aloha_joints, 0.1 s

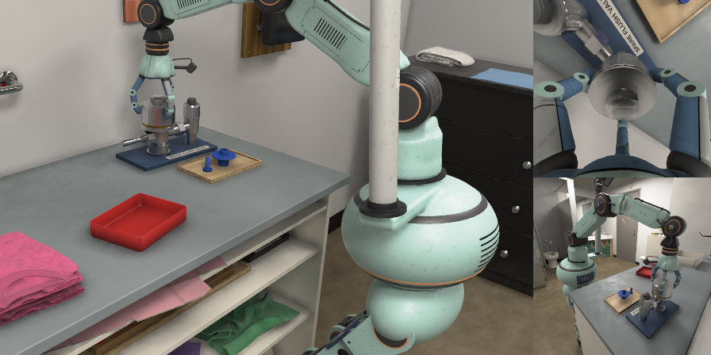R joints -10 46 58 -1 68 -96, 622 117 138, 0 0 -100, -29 96 1, 83, tips 0 -50 147, 44 24 147, -41 25 146. Torso joints 268. Base. Camera -522 1158 607, 55 -74 -39, -79 -61 7
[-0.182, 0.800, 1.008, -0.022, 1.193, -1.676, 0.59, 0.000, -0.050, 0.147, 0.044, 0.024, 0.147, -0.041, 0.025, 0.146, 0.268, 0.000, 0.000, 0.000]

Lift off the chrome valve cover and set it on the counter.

[-0.181, 0.802, 0.996, -0.021, 1.208, -2.043, 0.48, 0.000, -0.035, 0.145, 0.023, 0.013, 0.143, -0.023, 0.013, 0.143, 0.268, 0.000, 0.000, 0.000]
